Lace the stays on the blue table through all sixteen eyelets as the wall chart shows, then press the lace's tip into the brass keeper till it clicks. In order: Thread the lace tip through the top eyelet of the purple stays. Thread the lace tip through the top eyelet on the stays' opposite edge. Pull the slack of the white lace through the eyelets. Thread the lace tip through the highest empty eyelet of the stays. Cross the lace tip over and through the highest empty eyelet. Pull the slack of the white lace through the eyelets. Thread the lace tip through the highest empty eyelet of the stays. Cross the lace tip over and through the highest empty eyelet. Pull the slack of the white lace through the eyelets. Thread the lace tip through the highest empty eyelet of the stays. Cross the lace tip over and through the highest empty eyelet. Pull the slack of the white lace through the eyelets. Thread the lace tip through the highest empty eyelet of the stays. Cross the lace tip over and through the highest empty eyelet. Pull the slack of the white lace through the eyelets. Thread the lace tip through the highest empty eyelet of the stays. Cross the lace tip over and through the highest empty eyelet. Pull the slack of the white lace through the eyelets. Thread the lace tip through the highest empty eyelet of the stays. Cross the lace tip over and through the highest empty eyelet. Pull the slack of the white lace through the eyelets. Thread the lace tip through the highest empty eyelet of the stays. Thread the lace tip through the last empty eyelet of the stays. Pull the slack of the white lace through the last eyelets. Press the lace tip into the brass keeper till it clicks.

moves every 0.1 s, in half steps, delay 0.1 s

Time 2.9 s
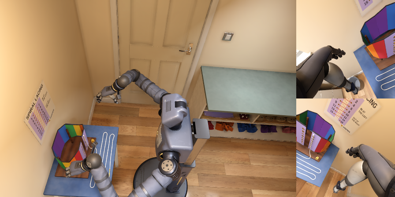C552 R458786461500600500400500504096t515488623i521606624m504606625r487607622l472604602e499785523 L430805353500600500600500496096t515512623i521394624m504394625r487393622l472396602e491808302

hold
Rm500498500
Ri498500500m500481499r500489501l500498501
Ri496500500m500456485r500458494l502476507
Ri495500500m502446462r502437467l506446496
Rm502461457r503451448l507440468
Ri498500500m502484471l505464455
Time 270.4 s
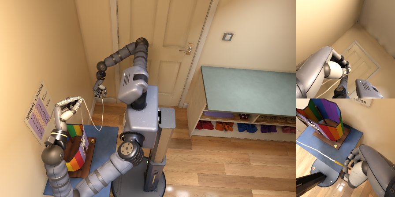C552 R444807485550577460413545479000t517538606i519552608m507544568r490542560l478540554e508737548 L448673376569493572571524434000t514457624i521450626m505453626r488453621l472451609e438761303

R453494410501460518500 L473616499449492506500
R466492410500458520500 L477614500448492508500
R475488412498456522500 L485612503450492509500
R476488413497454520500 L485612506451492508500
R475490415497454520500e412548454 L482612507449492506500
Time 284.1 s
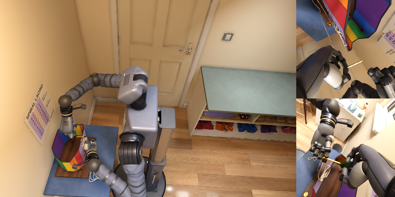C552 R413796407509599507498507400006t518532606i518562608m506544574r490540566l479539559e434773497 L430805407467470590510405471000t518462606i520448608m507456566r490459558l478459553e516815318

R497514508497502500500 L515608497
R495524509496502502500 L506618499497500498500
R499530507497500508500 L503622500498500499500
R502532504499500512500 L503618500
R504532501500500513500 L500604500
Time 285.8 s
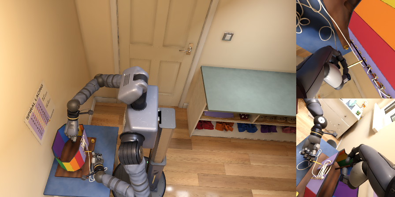C552 R413810408493600504497504400006t518532606i518562608m506544574r490540566l479539559e441780502 L433855406468476592509403478000t518462606i520448608m507456566r490459558l478459553e520816323

R473592486503502464500 L497498500
R467614484503504454500 L492498501500502497500
R465612486503504457500 L487500500
R470608487502502461500 L486500499
R480600487503502467500 L487498497
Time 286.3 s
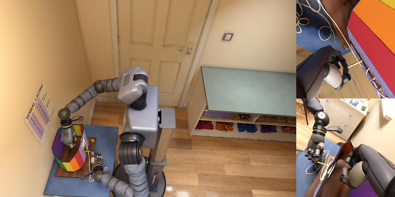C552 R408831406522597506496507400006t518532606i518562608m506544574r490540566l479539559e440787491 L432855406469477592507403478000t518462606i520448608m507456566r490459558l478459553e518817323

R496580489503502477500 L483498492500496500500
R509562492504500488500e500512464 L480500490500494500500
R519542492502494497500 L475500493501494498500
R528528494503490502500 L471498498501496498500
R529520495502488504500 L472496501
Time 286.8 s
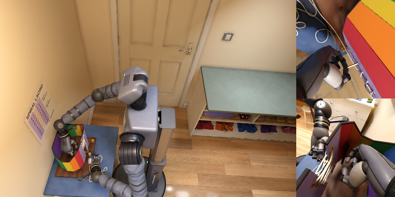C552 R408851403541591509499510401006t518532606i518562608m506544574r490540566l479539559e440792478 L427855405466477591507403478000t518462606i520448608m507456566r490459558l478459553e515818324

R527518498500492503500 L474496500
R521516499502496501500 L484498501
R517516501502498501500t500504500i500496500
R510510500t500505500i500495500
Ri500495500
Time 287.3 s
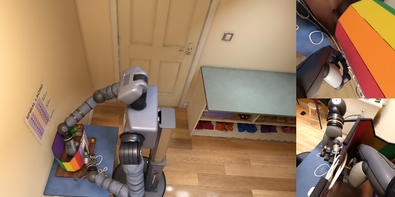C552 R414856402538592513506512401005t518533606i518561608m506544574r490540566l479539559e442795478 L421854405465477591507403478000t518462606i520448608m507456566r490459558l478459553e511819325

Ri501495500
Rt500497500i501495500
Ri501495500 Lt500498499
Rt500500499i500499499 Li500502499m500500501r500500501l501501501
Rt500504498i500498498m500500498r500501498l500501499
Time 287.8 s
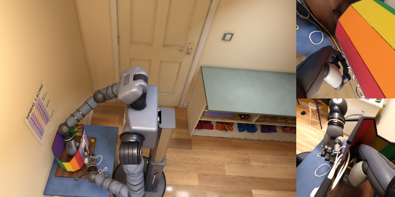C552 R415856402538592513506511401000t518534606i519553608m506544574r490540566l479539559e442795479 L421854405465477591507403478000t518463606i520448608m507456566r490459558l478459553e511819325

Ri500498498m500500497r500500497l501500497 Lm500500502r500500502l501501502
Rt500503499m500500497r500500497l501500497
Rm500500497r500500497l500500497
Rt500502500m500500497r500500497
Rm500500497l500501498
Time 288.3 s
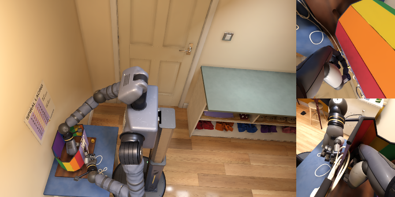C552 R415856402538592513506511401000t518536605i519552607m506544570r490540563l479539556e442795478 L421854405465477591507403478000t518463606i519448608m507456568r490459561l479460555e511819325

Rm500500497r500501498
Rt500502499i500498499l500501499
Rt500503499l500501499
Rr499501499 Lt500499500i500499499m500500502r500500501l500500501
Rm500501499r499501498 Lt500503500i499494499r500500502l500500502
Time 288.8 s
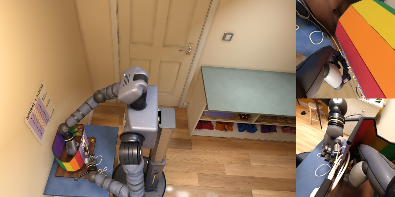C552 R415856402538592513506511401000t518537606i519552607m506544566r490541560l478541553e442795479 L421854405465477591507403478000t518463606i519448608m507456568r490459561l479460555e511819325

Ri500497499 Lt500506501i499491500m499499504
Lr500500502l500500502
Rt500502499i500498499 Lm500500502r500500502
R497500500498502499500m500499501r500500501 L501500498t500501500m500500502r500500502l500500502
R483498502499508494500m500499502l501499501 L505500486r500500502
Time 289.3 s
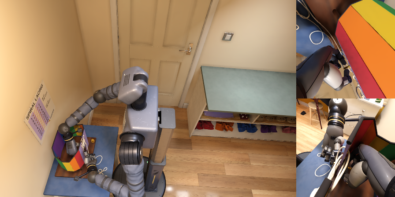C552 R415856402538592513506511401000t518537606i519552607m506545566r490542558l478541553e442795479 L421854405465477591507403478006t518468607i518439608m506456572r490459564l478460558e511819325

R466496501500516490500t500502500r500500502 L510496475i500499500m500501501l500501501
R458492503498514496500 L515486471m500501501r500501501
R460488502496508505500 L517470475502500501500
R469474504497502510500 L518452483506500502500l501500500
R482458507498500509500 L516434492508500503500
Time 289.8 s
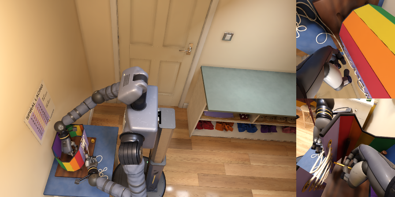C552 R406854402540591507496509401000t518538606i519552607m506544567r490542560l479540554e441794476 L425850399465476590507403477006t518468607i518438608m506456574r490460566l478461559e515816320

R494440508499500507500 L511420499511500506500
R504428508501500506500e489474537 L507410501512500507500
R508418506501500506500 L505406504515500507500
R509416507502500504500 L503406502515500507500e511494493
R511414506502500504500 L505408504515500507500e506496495
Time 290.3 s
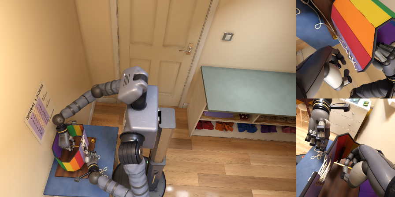C552 R405836404534594507496509400000t518538606i519553608m506544567r490542560l479540554e438788484 L427827398466465587512406467006t518468607i518438608m506457574r490460566l479461559e519812315

R511414506500500503500 L502408504512500507500e502496494
R512414507500500503500t500502499i501496499 L498414506511502506500
R509414507502500504500i501496498r500500499 L491424508511502506500
R511414506502500504500t500503499m500500499l500501499 L481440515
R511414506502500504500t500504498r500500498 L472454519504500501500
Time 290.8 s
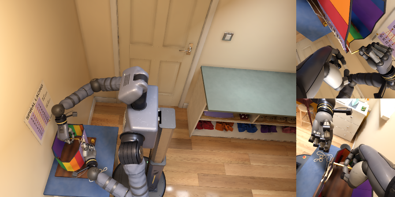C552 R408813406530595508495510401000t518537606i519552608m506544567r490541560l479540554e435780490 L426805400469455583516411458006t518468607i518438608m506457574r490460566l479461559e518812313

R509414507502500504500m500501498 L466464521
R509420507500500503500r500501499 L464470520
R508450503500500503500t500503499 L477482513
Rm500500501
Rt500502499i500497498r500500501l500500501
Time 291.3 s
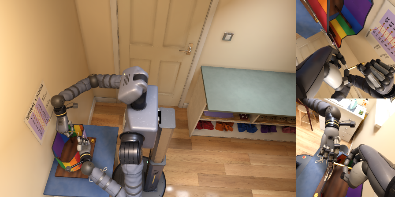C552 R410795407527596509495511401000t518537606i519552608m506545565r490542558l478541553e432772493 L419797404469454583516411457006t518468607i518438608m506457574r490460566l479461559e507815316

R501500498m500499502r500499501l500499501
Rr500499501 L500500500
hold
hold
hold
hold
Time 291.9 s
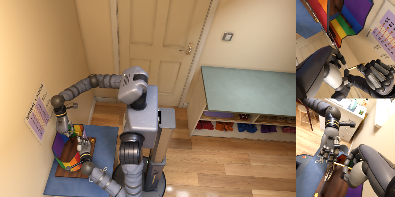C552 R410795407527596509495511401000t518537606i519552608m506544567r490541560l478540554e432772493 L419797404469454583516411457006t518468607i518438608m506457574r490460566l479461559e507815316

L496496512500498503500
L490492525500496503500
L490488530
L492488524
L496492515
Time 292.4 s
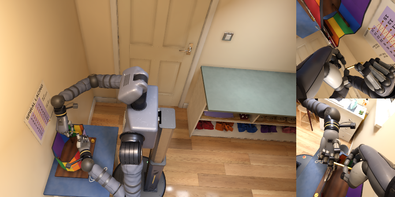C552 R410795407527596509495511401000t518537606i519552608m506544567r490541560l478540554e432772493 L417795409468453582518412457006t518468607i518438608m506457574r490460566l479461559e505817319

hold
hold
Lt500496500i500504500
Lt500495500i500505500
Li500505500
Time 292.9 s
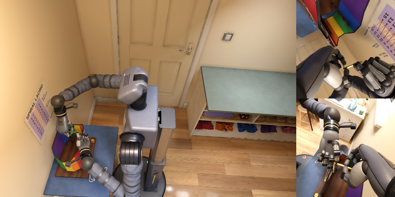C552 R410795407527596509495511401000t518537606i519552608m506544567r490541560l478540554e432772493 L417795410468453582518412457003t518466607i518440608m506457574r490460566l479461559e504818321

Li501505500
Li501505500
Lt500499500i501505500
Lt500500499i501505499
Li500502499
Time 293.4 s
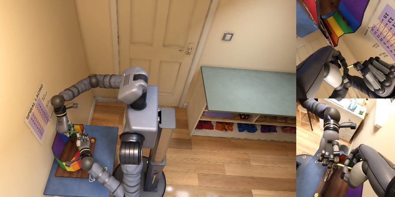C552 R410795407527596509495511401000t517537606i519552608m506544567r490541560l478540554e432772493 L417795410468453582518412457000t518464607i519447609m506457574r490460566l479461559e504818321

L500500500t500497498i500504498m500500497r500500498l500500498
Lt500496498r500500497
Lm500500497r500500497l500500497
Lt500496499m500500497r500500497
Lm500500497r500500497l501499498
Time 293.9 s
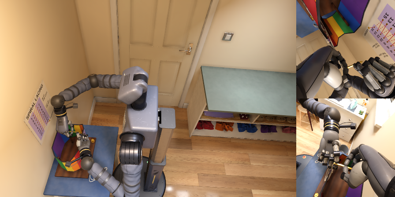C552 R410795407527596509495511401000t517537606i519552608m506544567r490541560l478540554e432772493 L417795410468453582518412457000t518463606i519448608m506456571r490460563l478461556e504818321

Li501503498m500500497l501499498
Rt500501500i500499500 Li501504498m500500497r500499498l500499498
Rt500499500i500501500
Rt500498500i500502500 Lt500496498m500499498r500499498l500500499
Rt500496500i499504500
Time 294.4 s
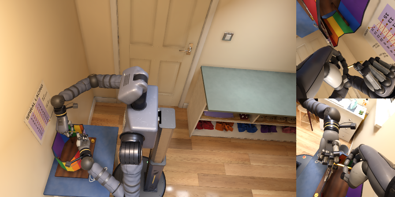C552 R410795407527596509495511401000t517537606i519553608m506544567r490541560l478540554e432772493 L417795410468453582518412457000t518463606i519448608m506456566r490459559l478459554e504818321

Rt500495501i499505500
Rt500496501i499508500m500500502r500500502l500500502 Lt500497499i500503498r500499500
Rt500498500m500501503l501499504 Lm500501501r500499501l500500501
Rm500501504r500500502l501499504 Lm500501502r500500501
Rm500500502r500500502 Lr500500501
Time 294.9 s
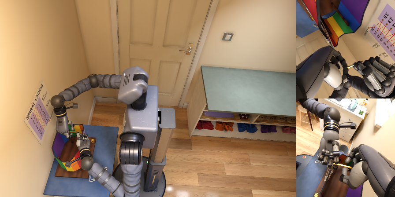C552 R410795407527596509495511401006t517532607i518562608m506544570r490541562l479539557e432772493 L417795410468453582518412457000t517463606i519449608m506456566r490458559l478459554e504818321

R500496500m500500502r500500502l500500502
R500480503497504498500m500500502r500500502
R500462510495510494500r500500502 L500502497499502504500
R500462526490520490500m500500502e512492537 L496504495495504514500
R499470540484528485500r500499501 L493506489490506523500
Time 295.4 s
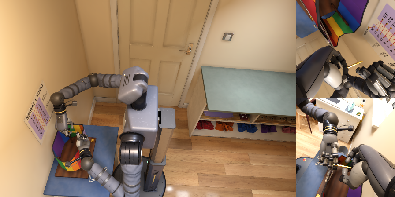C552 R410790408530595505490508401007t517531607i518563608m506544573r490541565l478539559e432771494 L417795410470453583519412457000t517463606i519448608m506456567r490458560l478459554e503817320

R500478553479536481500r500499501 L491508485484510533500
R500482558478542480500 L488512483481514541500
R500488558477544477500 L486512479480516545500
R501494554477542477500 L487512477479516547500
R503502545478542476500 L487510477479518547500
